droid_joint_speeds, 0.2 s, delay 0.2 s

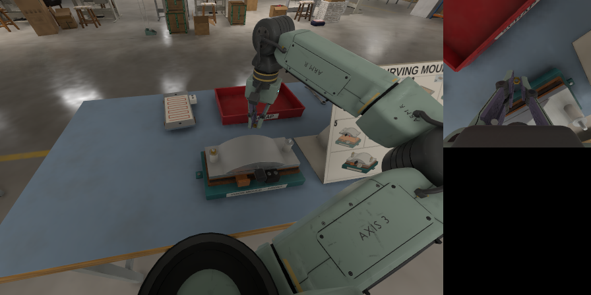R joints 81 109 -75 103 -68 100 -116, 643 -200 928, 0 1 -100, -61 -79 0, 12. Torso joints 557. Base. Head -10 48. Camera 234 -14 1285, 66 -12 -74, -17 -98 0

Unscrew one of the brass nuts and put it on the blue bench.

[0.00, -0.07, -0.09, 0.05, -0.09, -0.08, 0.01, 0.94, 0.000, 0.000, 0.000, 0.00, 0.00, 0.00]
